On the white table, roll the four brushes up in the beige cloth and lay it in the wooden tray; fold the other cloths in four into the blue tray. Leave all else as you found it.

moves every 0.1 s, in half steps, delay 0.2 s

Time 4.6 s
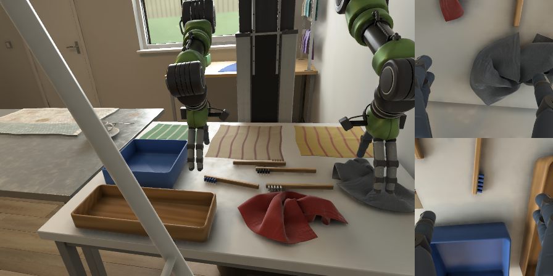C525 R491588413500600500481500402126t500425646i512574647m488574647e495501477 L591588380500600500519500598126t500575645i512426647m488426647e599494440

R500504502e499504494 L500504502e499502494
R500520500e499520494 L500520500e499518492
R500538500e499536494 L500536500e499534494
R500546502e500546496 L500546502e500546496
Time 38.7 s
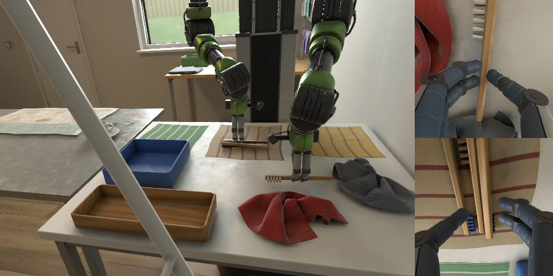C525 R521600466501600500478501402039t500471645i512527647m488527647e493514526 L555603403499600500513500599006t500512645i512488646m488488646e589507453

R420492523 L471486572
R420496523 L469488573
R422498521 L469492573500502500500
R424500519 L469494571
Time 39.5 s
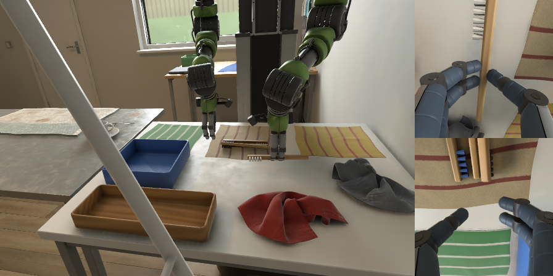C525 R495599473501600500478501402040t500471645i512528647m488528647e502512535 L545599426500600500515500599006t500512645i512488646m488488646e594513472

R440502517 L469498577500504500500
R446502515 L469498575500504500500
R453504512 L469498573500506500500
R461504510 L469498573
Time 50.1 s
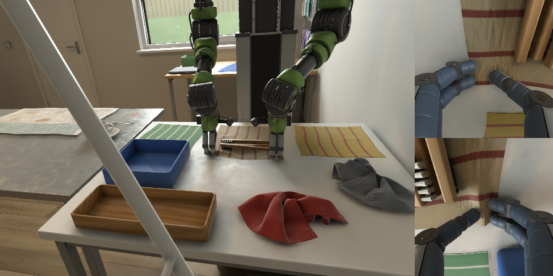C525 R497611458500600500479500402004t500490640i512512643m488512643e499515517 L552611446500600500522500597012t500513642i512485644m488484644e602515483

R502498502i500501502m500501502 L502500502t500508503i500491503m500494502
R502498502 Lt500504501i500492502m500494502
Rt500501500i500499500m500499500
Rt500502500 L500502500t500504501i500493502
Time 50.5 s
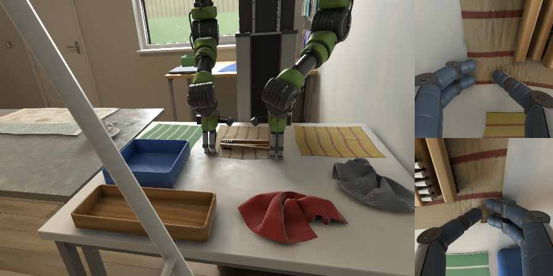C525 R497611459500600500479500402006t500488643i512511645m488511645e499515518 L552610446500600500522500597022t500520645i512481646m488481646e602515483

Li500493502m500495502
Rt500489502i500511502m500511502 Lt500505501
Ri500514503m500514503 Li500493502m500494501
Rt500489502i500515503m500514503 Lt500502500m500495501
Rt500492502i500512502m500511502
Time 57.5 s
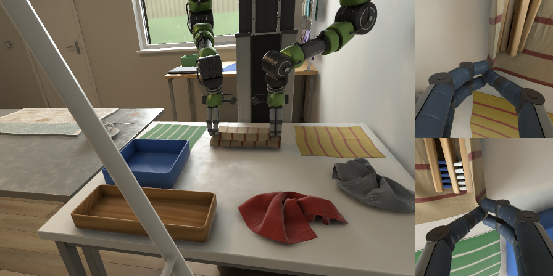C525 R501599473493593463480462410000t500494645i512505646m488504646e492502556 L555599461493592462521538590000t500507644i512497646m488497646e631512497

R506506525484500502500 L506506525486500503500
R506508523486500503500 L506508521486500503500
R504508520486500503500 L506508521487500505500
R502510516488500501500 L504508516490500503500
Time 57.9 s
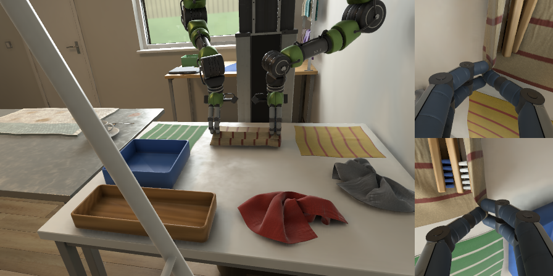C525 R502599477491588454480453414000t500494645i512505646m488504646e483499560 L555599465492588454520547586000t500507644i512497646m488497646e635511493

R503508514490500501500 L505508514492500501500
R501506510 L503506508494500501500
hold
hold
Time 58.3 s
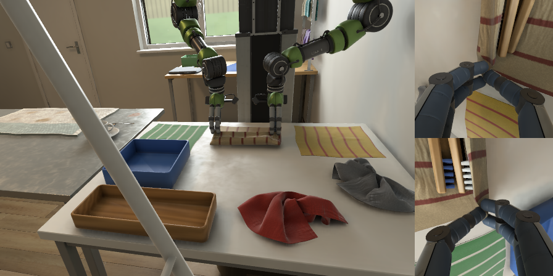C525 R502601480490585448481447417000t500494645i512505646m488504646e473497559 L556601468490585448519552583000t500507644i512497646m488497646e637510490

hold
hold
hold
hold
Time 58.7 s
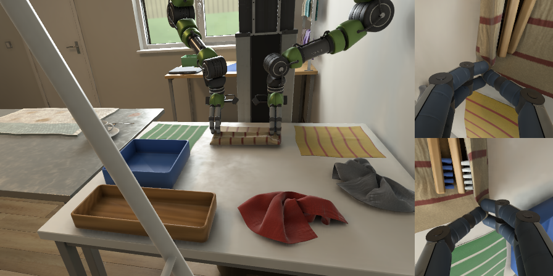C525 R502601481490585448481447418000t500494645i512505646m488504646e473497559 L556601468490585448519553583000t500507644i512497646m488497646e637510490

L500502498
hold
hold
hold
hold
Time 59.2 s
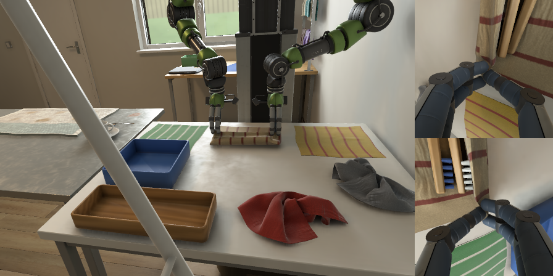C525 R502601481490585448481447418000t500494645i512505646m488504646e473497559 L556601468490585448519553583000t500507644i512497646m488497646e637510490

R502500498 L502498498 B499500500
R503500494 L503498494 B498499500
R503500490 L503500490 B496498500
R503498488 L503500488 B495498500
R503498484 L503500484 B493498500
R504498480 L504500482 B491497500
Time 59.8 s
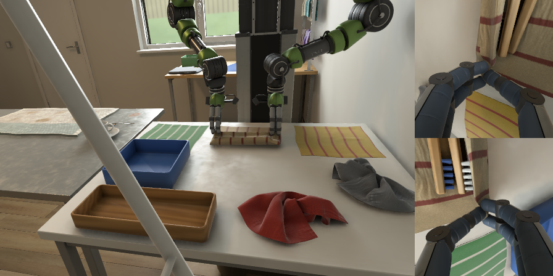C525 R502601481490585448481447417000t500494645i512505646m488504646e474497560 L556601468490585448519553583000t500507644i512497646m488497646e637510493

R504500476 L506500476 B490496500
R504500474 L506500474 B489496500
R505500470 L505498470 B488496500
R505500466 L505500466 B487495500
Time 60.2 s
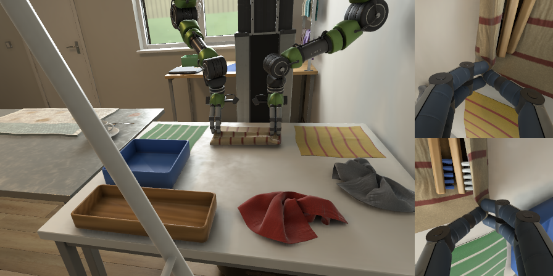C525 R502601481490585448481447417000t500494645i512505646m488504646e477499563 L556601468490585448519553583000t500507644i512497646m488497646e636510499

R505500466 L507500465 B486495500
R507500465 L508500463 B485495500
R508500463 L508498463 B484495500
R508500463 L508498463 B484494500
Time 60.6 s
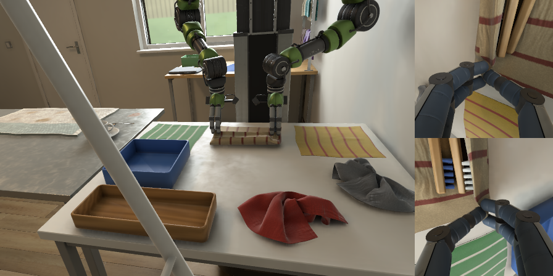C525 R502601481490585448481447418000t500494645i512505646m488504646e480502567 L556601469490585448519553583000t500507644i512497646m488497646e634510509

R508500461 L508500461 B484494500
R506498458 L508500459 B484494500
R506498458 L508500459 B484494500
R506500460 L508500461 B485494500
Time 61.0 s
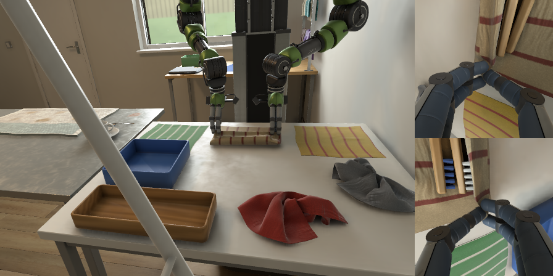C525 R503601482490585448481447418000t500494645i512505646m488504646e482505569 L557601469490585448519553583000t500507644i512497646m488497646e630511520

R508500463 L508500463 B485495500
R508500463 L508500463 B485495500
R507498465 L507500465 B486495501
R507500467 L507500467 B487495501
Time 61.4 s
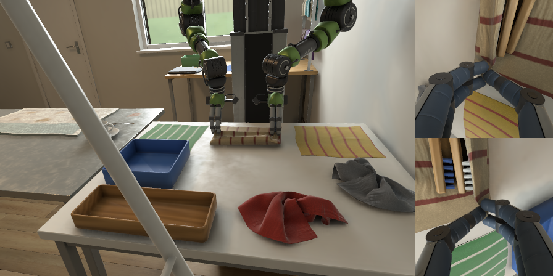C525 R503601482490585448481447418000t500494645i512505646m488504646e484507571 L557601469490585448519553583000t500507644i512497646m488497646e625512528

R505500470 L505498468 B488496500
R505500470 L505498470 B489496499
R504498474 L504500474 B491497500
R504500478 L506500478 B492497500
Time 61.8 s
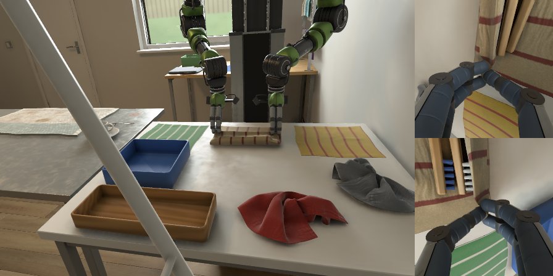C525 R503601482490585448481447418000t500494645i512505646m488504646e484509572 L557601469490585448519553583000t500507644i512497646m488497646e621512534

R504500482 L504500482 B493498500
R503500486 L503500486 B494498500
R501500490 L503500490
L503500494 B498499500
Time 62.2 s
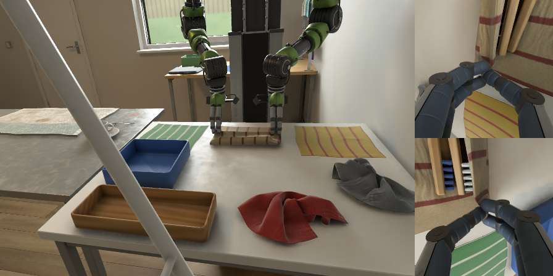C525 R503601481490585448481447418000t500494645i512505646m488504646e485510572 L557601469490585448519553583000t500507644i512497646m488497646e618513537

R500500496
hold
hold
hold
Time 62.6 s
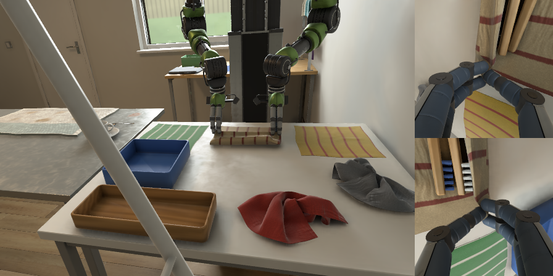C525 R503601481490585448481447418000t500494645i512505646m488504646e485511572 L557601468490585448519553583000t500507644i512497646m488497646e618513538

hold
hold
R499500506498500500500 L500500504498500500500
R501502510496500500500 L499502508496500500500
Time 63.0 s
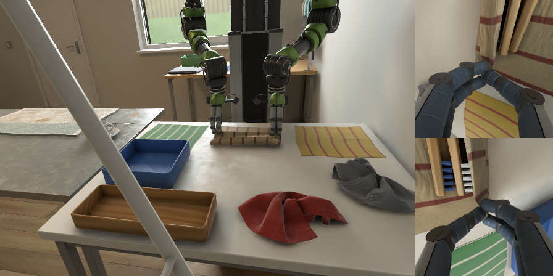C525 R503601481490585448481447418000t500494645i512505646m488504646e485511572 L557601468490585448519553583000t500507644i512497646m488497646e618513538

R501506514494500501500 L501506510494500501500
R502508516492500501500 L501508514492500501500
R502510522492500501500 L502510516492502501500
R502512524492500501500 L502510516490502501500
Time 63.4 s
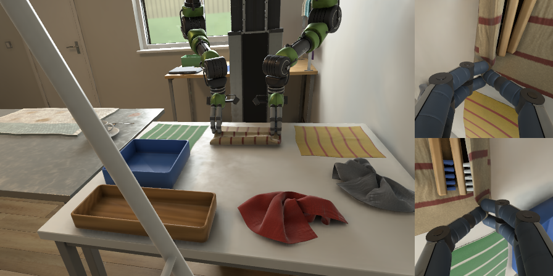C525 R503602483489583445481444419000t500494645i512505646m488504646e484510574 L557602470490583445518556581000t500507644i512497646m488497646e620512538

R504512522492500501500 L504512518490502501500
R504514522490500501500 L504514518492500501500
R504514522490500501500 L502514518492500501500
R502516522492500501500 L502514516492500501500
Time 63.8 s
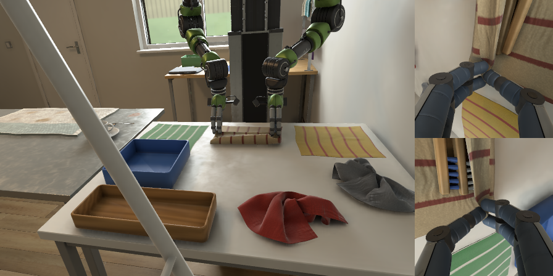C525 R504604486489580441481440422000t500494645i512505646m488504646e480509577 L557604473489580441519560578000t500507644i512497646m488497646e623512538

R502514518494498501500 L503514514492500501500
R502512516494498501500 L503512512494500501500
L503508508
hold
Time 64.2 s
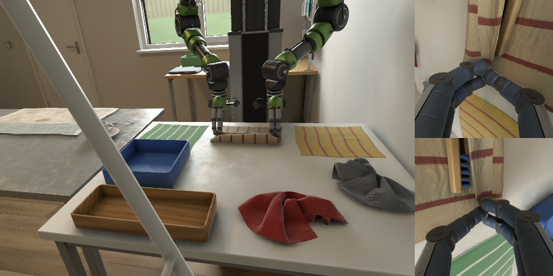C525 R504606489488577437482436425000t500494645i512505646m488504646e477508578 L558606475488577437518564575000t500507644i512497646m488497646e625511537

hold
hold
hold
hold
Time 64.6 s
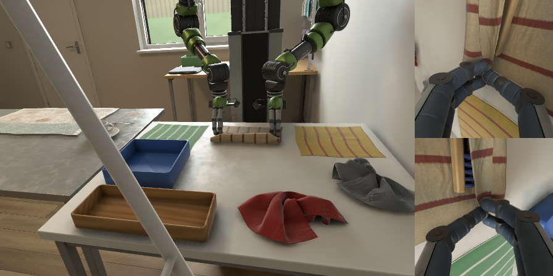C525 R504607490488577437483436425000t500494645i512505646m488504646e476507578 L558607476488577437518564574000t500507644i512497646m488497646e626511537

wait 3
Rt500522487i500484492m500485492 Lt500480489i500514492m500515492
R498500498t500508494i500496496m500497496 L500500498t500493495i500502497m500503497
Rt500491499i500510500m500511500 Lt500508500i500488500m500488500
Rt500485501i500515501m500515501 Lt500514501i500485501m500486500
Rt500483502i500516502m500516502 Lt500515502i500483502m500483501
Rt500490501i500509501m500509501 Lt500508501i500490501m500490501
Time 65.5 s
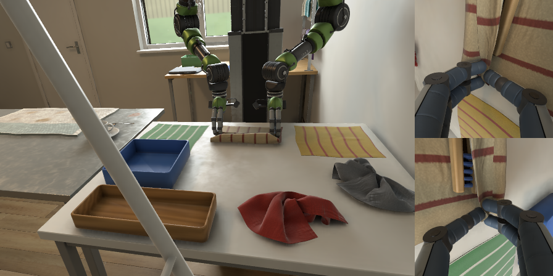C525 R504607490488577437483436425007t500488644i512512646m488512646e476507578 L558607475488577437518564575007t500513644i512489645m488489645e625511537

Rt500497500i500503500m500503500 Li500496501m500496501
hold
hold
R500498500 L500498500
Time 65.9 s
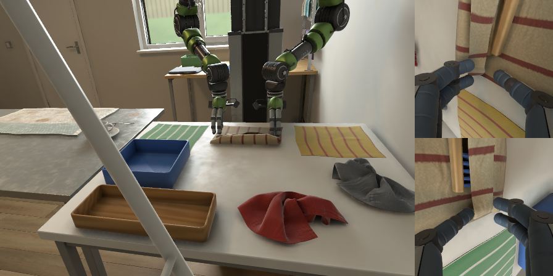C525 R504607490488577437483436425025t500478645i512520647m488520646e476507578 L558607475488577437518564574025t500521645i512479647m488480647e625511537

R500498498
L500498498
R500498498 L500498498
hold
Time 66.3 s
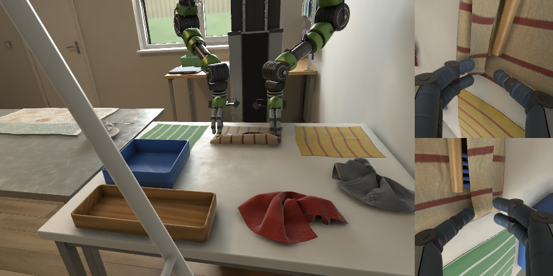C525 R504607489488577437483436425025t500478645i512520647m488520646e477507578 L558606475488577437518564574024t500521645i512480647m488480647e625511537

hold
hold
hold
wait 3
R498498498508502499500 L500498496506500499500
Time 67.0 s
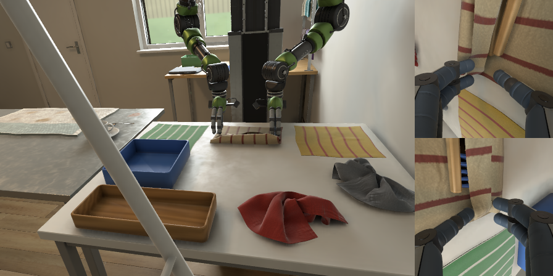C525 R504606489488577437483436425025t500478645i512520647m488520646e477507578 L558606475488577437518564574024t500521645i512480647m488480647e625511537

R499496494514502497500 L501496494514500497500
R497494488522500496500 L501494490524500496500
R497494486529500495500 L501494488528500497500
R495496486535500493500 L499496486533500495500
R497496486537500493500 L499496486537500493500
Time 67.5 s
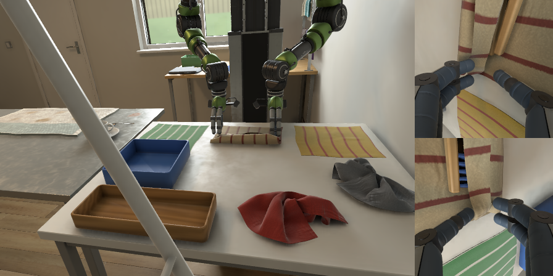C525 R504606488489582444481443420025t500478645i512520647m488520646e482509576 L558606474489582444519557580024t500521645i512480647m488480647e621512538

R497498490539500494500 L501498488539500492500
R499498494539500494500 L501498492539500492500
R498502496537502493500 L500502496537500493500
R498506498535500493500 L500504498533500493500
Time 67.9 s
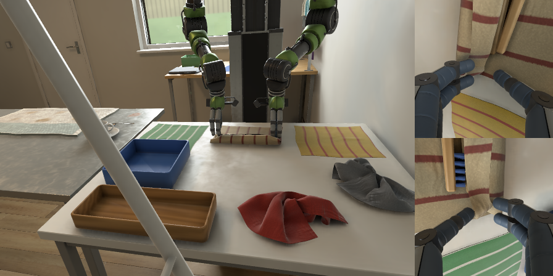C525 R503606487493593463480462410025t500478645i512520647m488520646e488512567 L558606472493593463521538590024t500521645i512480647m488480647e612514534

R500510498529500495500 L500506500529500495500
R500510500524500496500 L500506502524500496500
R501506506516500498500 L499504506516500498500
R503502512 L503502510
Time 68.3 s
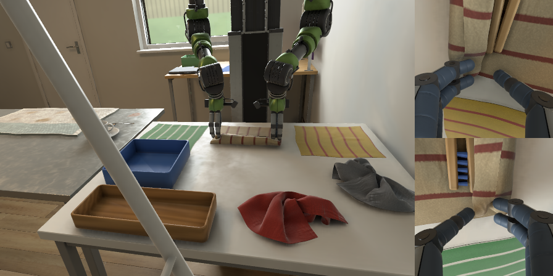C525 R503607486497598481478481404025t500478645i512520647m488520646e491515557 L558607472496598481522519596024t500521645i512480647m488480647e605515528

R504500518504500498500 L502500516504500498500
R504498522502500500500 L504500522
R506498527502500500500 L504498524502500498500
R506498527504500500500 L506498525
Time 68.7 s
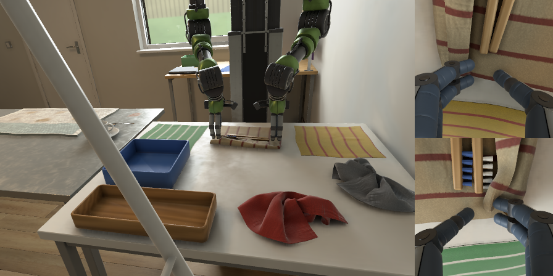C525 R503608488498599487478487403025t500478645i512520647m488520646e491515557 L558607474497599487522513597024t500521645i512480647m488480647e605515527

R505500529 L506498525504500500500
R505500529504500498500 L506500527504500500500
R505500531 L505500529504500500500
R505498531504500498500 L505500529504500498500
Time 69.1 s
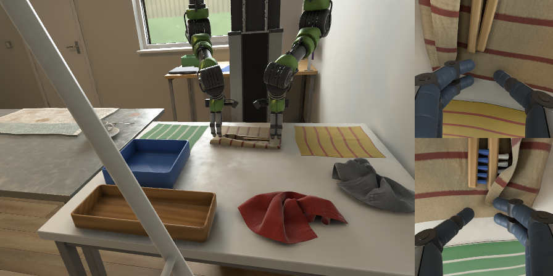C525 R504608493498599489478489403025t500478645i512520647m488520646e490514560 L559607478498599489522512597024t500521645i512480647m488480647e607515529

R505498533 L505500529
R505498529 L506500527504500498500
R506500527502500500500 L506500527
R506500525504500500500 L504500522
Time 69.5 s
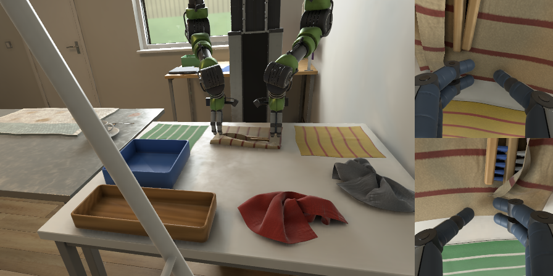C525 R505607498498600491478491403025t500478645i512520647m488520646e489513563 L560607483498600491522509597024t500521645i512480647m488480647e609515531

R504500522 L504500520502500500500
R504500518 L502500516
L503500510502500500500
R501500506 L501500506
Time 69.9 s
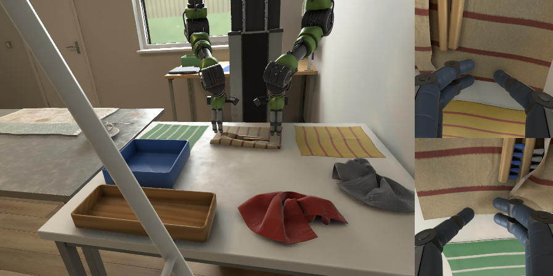C525 R506607502498600493478493403025t500478645i512520647m488520646e489513565 L561607486499600492522508597024t500521645i512480647m488480647e610515532

hold
hold
hold
R503496506502500498500t500497500i500503500m500503500 L496488502502500500500
R507492511504500498500 L492478501506500499500t500504501i500496500m500495500
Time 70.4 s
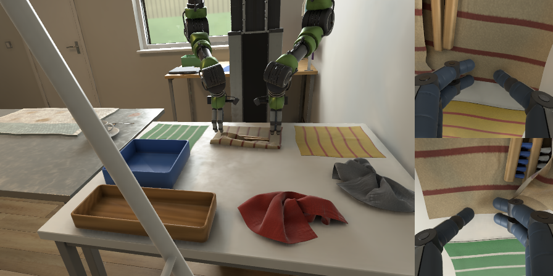C525 R506608503498600493478493403025t500478645i512520647m488520646e488513566 L561607487498600493522507597024t500521645i512480647m488480647e610515532

R508490517506500499500t500498500 L486468501508500499500t500508501i500492500m500492500
R510488521508500499500 L482466498510498497500t500507500
R512490527508500497500 L474470498508498499500
R511492529508500497500 L468480495506500499500
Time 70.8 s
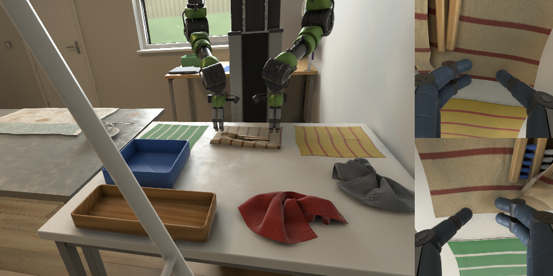C525 R507606505499600496478496403030t500476645i512523647m488523646e488513566 L559603488499600497522503597037t500528646i512474647m488474647e609515531

R513496531506500499500 L463488490
R511498531 L457492484
R511498531 L450492475
R509498531 L444494471
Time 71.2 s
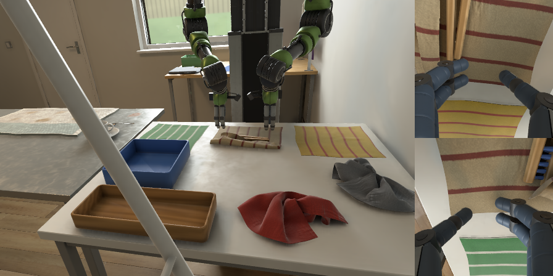C525 R510605510500600500478500402030t500476645i512523647m488523646e486512568 L553600486500600500522500598040t500529645i512472647m488472647e606515527

R510500527 L439494468
R506500523 L439496466
R505500514 L439496468
L442498475
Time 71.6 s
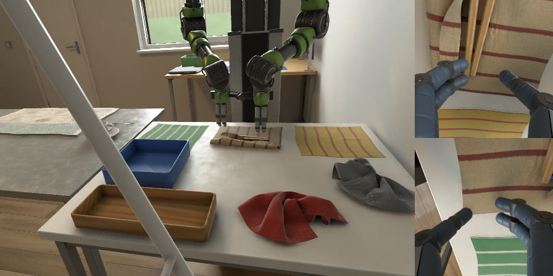C525 R511605515500600500478500402030t500476645i512523647m488523646e484511571 L543599481500600500522500598040t500529645i512472647m488472647e598515520

L448500481
L453504488
L458512494
L462518498
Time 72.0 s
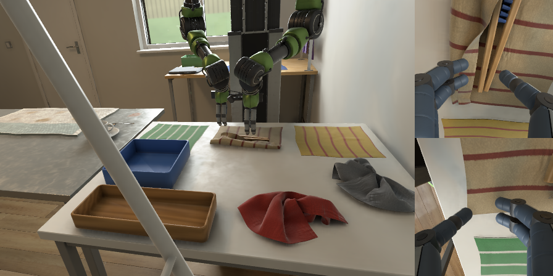C525 R511605516500600500478500402030t500476645i512523647m488523646e484511572 L534599477500600500522500598040t500529645i512472647m488472647e591515513

L468522499
L474520502
L487516509
L499508516
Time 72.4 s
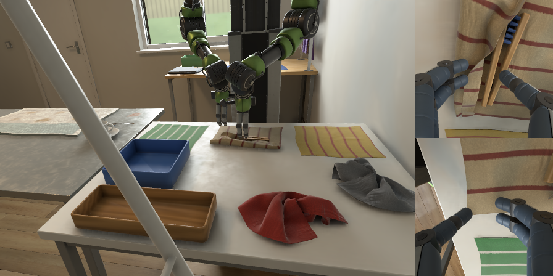C525 R511605516500600500478500402030t500476645i512523647m488523646e484511572 L527603476500600500522500598040t500529645i512472647m488472647e585513509

L510506523
L514504525
L516504526
L518504524
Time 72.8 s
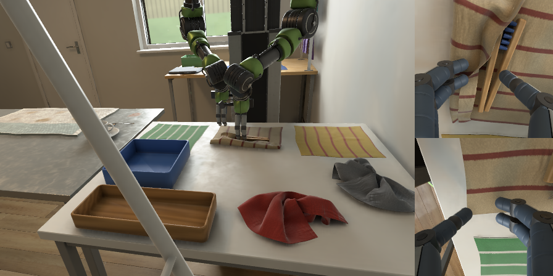C525 R511605516500600500478500402030t500476645i512523647m488523646e484511572 L528604479500600500522500598040t500529645i512472647m488472647e586514511

L522502520
L527502517
L533502513
L537502510
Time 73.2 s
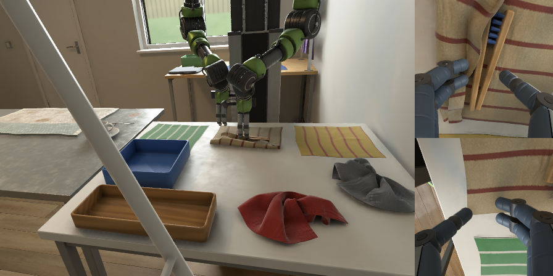C525 R511605516500600500478500402030t500476645i512523647m488523646e484511572 L531605483500600500522500598040t500529645i512472647m488472647e590515514

L544502506
L548500502
L548500498
L547500496
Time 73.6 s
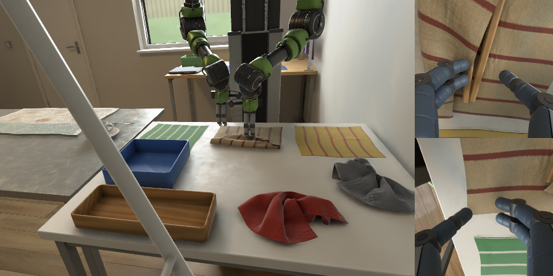C525 R511605516500600500478500402030t500476645i512523647m488523646e484511572 L538605484500600500522500598040t500529645i512472647m488472647e595515517

L547502496
L545502494
L545500494
L543500494
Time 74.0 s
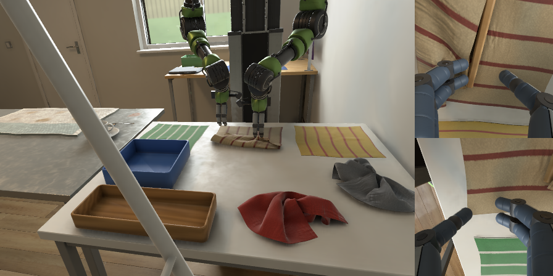C525 R511605516500600500478500402030t500476645i512523647m488523646e484511572 L546606483500600500522500598040t500529645i512472647m488472647e599516520

L543500494
L541502494
L539500494
L539500494
